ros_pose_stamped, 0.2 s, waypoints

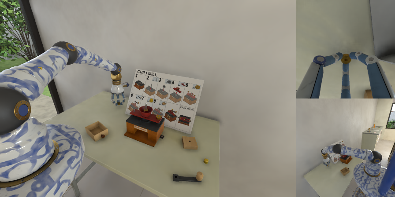R 639 173 38, 0 -1 -100, -69 -72 1, 21, tips 0 -17 146, 17 10 146, -16 10 146. Base. Camera 7 -428 530, 77 43 -47, 50 -86 3
pose: {position: {x: 0.6388, y: 0.1727, z: 0.0380}, orientation: {x: 0.927, y: -0.374, z: 0.003, w: 0.004}}
gripper: {position: 0.0214}
thumb: {thumb_x: 0.0000, thumb_y: -0.0172, thumb_z: 0.1463}
index: {index_x: 0.0171, index_y: 0.0099, index_z: 0.1459}
middle: {middle_x: -0.0164, middle_y: 0.0100, middle_z: 0.1460}
base: {forward: 0.0000, left: 0.0000, turn_left: 0.000}

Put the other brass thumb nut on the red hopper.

pose: {position: {x: 0.6187, y: 0.1592, z: 0.0761}, orientation: {x: 0.948, y: -0.317, z: 0.001, w: 0.003}}
gripper: {position: 0.0064}
thumb: {thumb_x: 0.0000, thumb_y: -0.0114, thumb_z: 0.1440}
index: {index_x: 0.0096, index_y: 0.0059, index_z: 0.1424}
middle: {middle_x: -0.0079, middle_y: 0.0045, middle_z: 0.1420}
base: {forward: -0.0001, left: 0.0001, turn_left: 0.000}
